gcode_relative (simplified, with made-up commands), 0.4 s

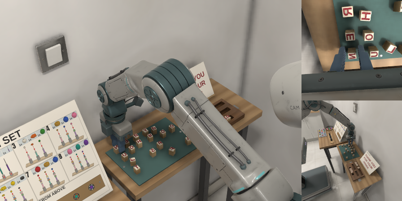R 677 -13 26, -1 0 -100, -100 2 1, 25. Base. Camera -171 533 1056, 59 -48 -64, -65 -76 -3

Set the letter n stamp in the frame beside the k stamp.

G91 G1 X0.3 Y0.2 Z10.5 A0.0 B0.0 C0.0 S0.0
